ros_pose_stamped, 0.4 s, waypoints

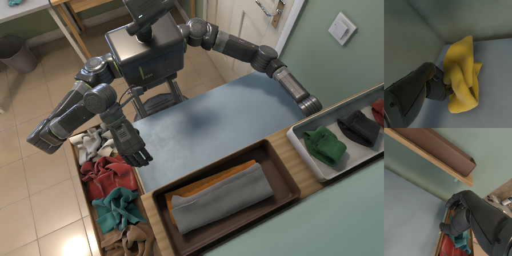R 480 -184 298, 18 15 -97, 98 -3 17, 45, tips 15 17 124, 21 77 125, 4 77 125, -12 77 121, -27 80 110. L 656 506 16, -3 -3 -100, -71 -71 4, 0, tips 15 -37 125, 21 -52 126, 4 -51 126, -13 -47 122, -28 -49 109. Base. Camera 772 -138 1043, -36 16 -92, 46 89 -3
right_pose: {position: {x: 0.4796, y: -0.1837, z: 0.2976}, orientation: {x: 0.708, y: 0.697, z: 0.117, w: 0.007}}
right_gripper: {position: 0.0453}
right_thumb: {thumb_x: 0.0150, thumb_y: 0.0165, thumb_z: 0.1242}
right_index: {index_x: 0.0214, index_y: 0.0767, index_z: 0.1253}
right_middle: {middle_x: 0.0039, middle_y: 0.0770, middle_z: 0.1254}
right_ring: {ring_x: -0.0122, ring_y: 0.0770, ring_z: 0.1214}
right_little: {little_x: -0.0273, little_y: 0.0796, little_z: 0.1095}
left_pose: {position: {x: 0.6559, y: 0.5057, z: 0.0163}, orientation: {x: 0.923, y: -0.383, z: -0.007, w: 0.018}}
left_gripper: {position: 0.0000}
left_thumb: {thumb_x: 0.0147, thumb_y: -0.0369, thumb_z: 0.1246}
left_index: {index_x: 0.0214, index_y: -0.0523, index_z: 0.1262}
left_middle: {middle_x: 0.0036, middle_y: -0.0509, middle_z: 0.1255}
left_ring: {ring_x: -0.0126, ring_y: -0.0469, ring_z: 0.1216}
left_little: {little_x: -0.0276, little_y: -0.0490, little_z: 0.1094}
base: {forward: 0.0000, left: 0.0000, turn_left: 0.000}

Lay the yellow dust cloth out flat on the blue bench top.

right_pose: {position: {x: 0.4798, y: -0.1834, z: 0.2976}, orientation: {x: 0.708, y: 0.697, z: 0.117, w: 0.007}}
right_gripper: {position: 0.0458}
right_thumb: {thumb_x: 0.0149, thumb_y: 0.0165, thumb_z: 0.1241}
right_index: {index_x: 0.0214, index_y: 0.0773, index_z: 0.1253}
right_middle: {middle_x: 0.0041, middle_y: 0.0776, middle_z: 0.1254}
right_ring: {ring_x: -0.0121, ring_y: 0.0772, ring_z: 0.1214}
right_little: {little_x: -0.0270, little_y: 0.0796, little_z: 0.1094}
left_pose: {position: {x: 0.6533, y: 0.5063, z: 0.0184}, orientation: {x: 0.923, y: -0.383, z: -0.008, w: 0.015}}
left_thumb: {thumb_x: 0.0190, thumb_y: -0.0692, thumb_z: 0.1099}
left_index: {index_x: 0.0191, index_y: -0.0319, index_z: 0.1172}
left_middle: {middle_x: 0.0047, middle_y: -0.0415, middle_z: 0.1208}
left_ring: {ring_x: -0.0126, ring_y: -0.0467, ring_z: 0.1216}
left_little: {little_x: -0.0270, little_y: -0.0492, little_z: 0.1093}
